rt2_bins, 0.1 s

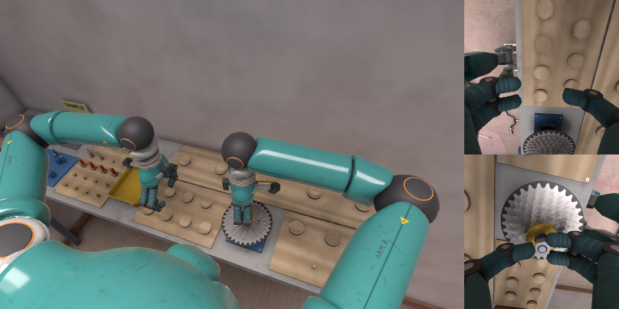R 339 -48 125, 0 2 -100, -97 -25 -1, 12, tips 0 -16 128, 12 13 130, -12 13 130. L 310 172 140, -1 2 -100, 100 -1 -1, 45, tips 0 32 130, 12 -30 131, -12 -31 131. Base. Camera 13 -206 749, 59 31 -74, 36 -93 -10

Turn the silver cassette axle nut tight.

0 128 128 128 128 129 84 238 128 129 128 128 128 128 128 127 128 128 128 128 128 128 128 163 128 128 128 128 128 128 128 128 128 128 128 128
